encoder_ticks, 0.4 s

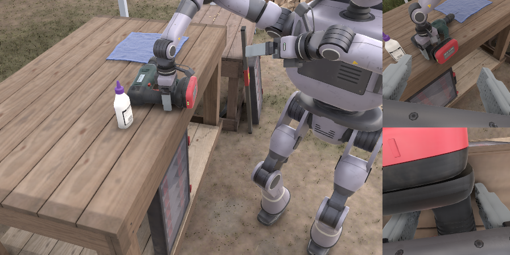R joints -44 124 18 90 -61 62 -111, 433 -455 20, -3 2 -100, 85 53 -1, 78. L joints 108 21 -85 94 138 -41 126, 386 -117 302, -11 -90 -43, -91 27 -32, 94. Torso joints 318. Camera 1105 280 697, -56 -53 -63, -67 74 -2
1548,3463,2250,3077,1351,2758,785,78,3276,2285,1079,3120,3622,1583,3477,94,318

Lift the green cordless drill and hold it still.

1544,3464,2245,3092,1344,2743,801,38,3276,2286,1080,3120,3623,1583,3477,94,317
